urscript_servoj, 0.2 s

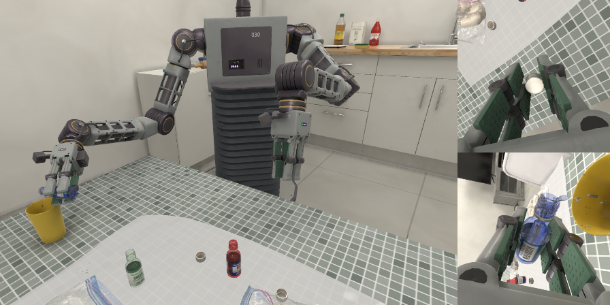R joints 11 21 28 86 -118 52 42, 684 -561 143, 93 16 -34, -34 -1 -94, 30. L joints 60 12 -54 73 -137 86 166, 722 3 176, 34 -14 -93, -82 -52 -22, 22. Torso joints 137. Camera 1274 -177 488, -91 7 -41, 9 100 -3
servoj([0.1838, 0.3698, 0.4969, 1.5009, -2.0582, 0.9038, 0.7387]) # right
rq_move(187) # right
servoj([1.0480, 0.2017, -0.9344, 1.2780, -2.3909, 1.4998, 2.8913]) # left
rq_move(206) # left
set_torso([0.137])

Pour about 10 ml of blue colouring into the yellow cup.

servoj([0.1870, 0.3703, 0.4967, 1.4977, -2.0576, 0.9098, 0.7498]) # right
rq_move(210) # right
rq_move(228) # left
